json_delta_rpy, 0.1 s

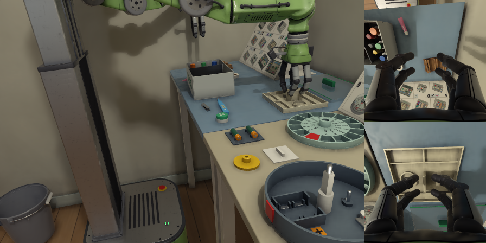R 632 -253 844, -1 0 -100, 2 100 0, 24, tips 18 -20 147, 18 20 146, -18 19 146, -18 -20 147. L 440 290 995, 0 0 -100, 8 100 0, 45, tips 19 30 147, 18 -30 146, -18 -31 146, -18 31 147. Base. Camera 167 -1030 1147, 10 91 -41, 98 -16 -11

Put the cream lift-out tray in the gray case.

{"right": {"position": {"x": 0.1, "y": -0.5, "z": -1.3}}}
